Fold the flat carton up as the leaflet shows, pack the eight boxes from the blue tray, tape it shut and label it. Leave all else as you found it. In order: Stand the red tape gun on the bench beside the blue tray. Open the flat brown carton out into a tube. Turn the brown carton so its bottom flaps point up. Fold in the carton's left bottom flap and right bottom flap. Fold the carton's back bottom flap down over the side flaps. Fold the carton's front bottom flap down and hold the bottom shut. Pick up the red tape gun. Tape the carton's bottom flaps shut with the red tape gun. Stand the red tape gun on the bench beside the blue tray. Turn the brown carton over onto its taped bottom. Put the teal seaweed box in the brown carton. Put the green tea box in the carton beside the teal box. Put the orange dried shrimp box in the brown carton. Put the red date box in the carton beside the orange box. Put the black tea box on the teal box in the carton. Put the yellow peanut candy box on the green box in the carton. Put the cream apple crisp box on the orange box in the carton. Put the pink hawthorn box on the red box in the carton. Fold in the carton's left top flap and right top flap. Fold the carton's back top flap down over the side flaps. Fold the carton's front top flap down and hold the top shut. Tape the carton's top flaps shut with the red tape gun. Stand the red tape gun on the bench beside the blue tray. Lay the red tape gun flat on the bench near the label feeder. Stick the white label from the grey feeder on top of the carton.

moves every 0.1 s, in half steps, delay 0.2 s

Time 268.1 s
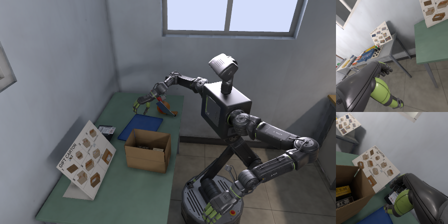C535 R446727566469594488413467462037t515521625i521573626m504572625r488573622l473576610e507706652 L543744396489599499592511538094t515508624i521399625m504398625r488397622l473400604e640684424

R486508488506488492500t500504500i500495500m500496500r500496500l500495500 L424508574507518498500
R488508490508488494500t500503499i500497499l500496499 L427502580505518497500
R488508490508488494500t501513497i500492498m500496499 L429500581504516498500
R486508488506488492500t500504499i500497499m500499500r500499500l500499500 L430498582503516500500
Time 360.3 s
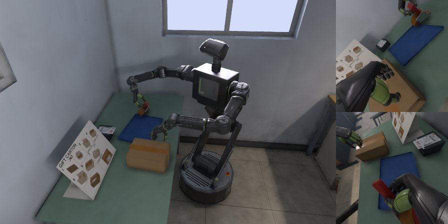C535 R446758641577563494457546422015t520531624i524563626m505560625r488557619l473558608e481714704 L482762541500600500588500453050t515486624i521421626m504421625r488420622l473418610e576711511

R491518508502468520500
R488518511500466518500
R487518512499466517500
R486518514499468517500t496540479m500491495r500499500
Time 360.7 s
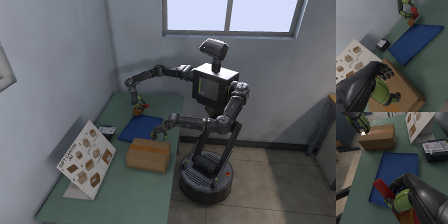C535 R443763643567573514471543414015t521532624i523564626m505560625r488557619l473558608e476709701 L482762541500600500588500453050t515486624i521421626m504421625r488420622l473418610e576711511

R487518515499468517500
R483520517497468519500
R479522519496468517500t498539480i496471486m500489495r501496499
R476522522496466517500
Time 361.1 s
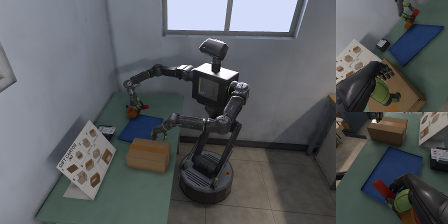C535 R438768647551581528487540409015t519532624i523563626m505561625r487558620l473558608e475710698 L482762541500600500588500453050t515486624i521421626m504421625r488420622l473418610e576711511

R473524522496466517500
R472526521493466518500
R468526523493466518500t497539479r500496499
R465526523493468518500
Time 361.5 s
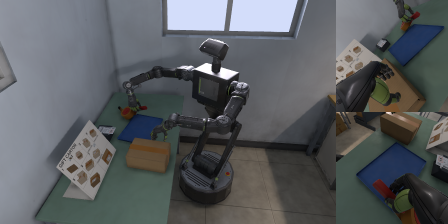C535 R431774652532588536505536407015t519531624i522563626m504561624r488557620l473558608e474714696 L482762541500600500588500453050t515486624i521421626m504421625r488420622l473418610e576711511

R462528523494468516500
R459528523493468515500t496540480r501496498
R458528522493466515500
R455530522491466516500
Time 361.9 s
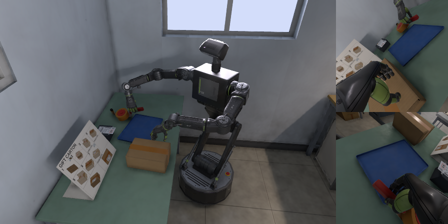C535 R422781657512593536524533408016t519531624i522563626m504560624r488557620l473558608e473718693 L482762541500600500588500453050t515486624i521421626m504421625r488420622l473418610e576711511

R451530521490466515500t496541479i498472487m500491497r500497499
R449530520490468515500
R453528518491470513500
R473516511496480507500
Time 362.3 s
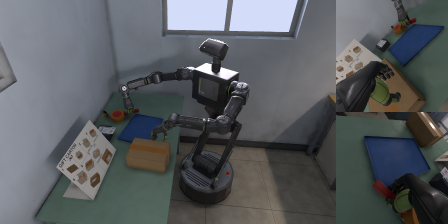C535 R411789662493595529542529414016t518531624i520563626m504560624r488557620l473558608e470723685 L482762541500600500588500453050t515486624i521421626m504421625r488420622l473418610e576711511

R493508502500492503500i500474488
R502506501
hold
Rt499534486i498482492m501494498r501497499
